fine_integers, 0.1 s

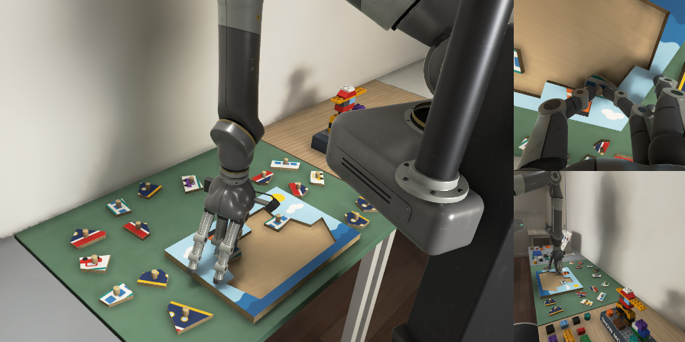R 354 226 47, 0 0 -100, -61 79 0, 10, tips 0 -18 176, 30 100 175, 0 15 178, -30 103 173. Base. Camera -436 630 782, 74 -43 -52, -45 -89 9
35442,22595,4725,-10070,29703,29,999,0,-1821,17587,3034,9999,17456,0,1507,17839,-3034,10321,17293,0,0,0

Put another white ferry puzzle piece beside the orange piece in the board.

35436,22593,4760,-10066,29709,24,1573,0,-2169,17586,3034,9937,17483,0,1853,17837,-3034,10356,17260,-9,0,5
